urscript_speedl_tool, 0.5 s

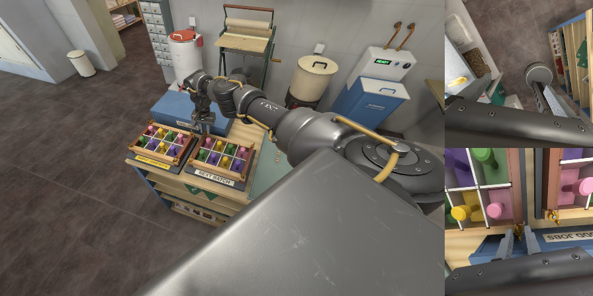R -91 654 611, 0 100 0, -98 0 20, 24. L -603 248 -63, 0 100 0, 81 0 59, 110. Base. Head -36 53. Camera 1607, 0 80 60, 100 0 0

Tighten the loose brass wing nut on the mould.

speedl(in_tool([0.000, 0.002, -0.020, 0.00, 0.00, 0.00]), a=5) # right
rq_move(199) # right
speedl(in_tool([0.000, 0.000, 0.000, 0.00, 0.00, 0.00]), a=5) # left
rq_move(0) # left
set_base([0.000, 0.000, 0.000])
set_head([0.00, 0.00])
